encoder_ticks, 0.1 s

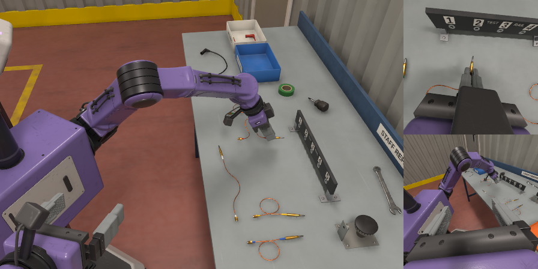R joints 114 53 104 98 139 85 -73, 386 -60 362, -26 90 -35, 96 28 2, 94. L joints 140 -7 -55 105 83 -48 -46, 490 561 60, 43 24 -87, 48 -88 0, 7. Torso joints 605. Camera 706 -239 819, -37 63 -69, 87 50 -1
3346,2648,3234,3167,3634,3010,1222,94,3640,1969,1422,3241,2988,1498,1527,7,605

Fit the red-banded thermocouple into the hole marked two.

3347,2648,3234,3166,3634,3011,1222,94,3563,1981,1413,3127,2959,1496,1686,0,605
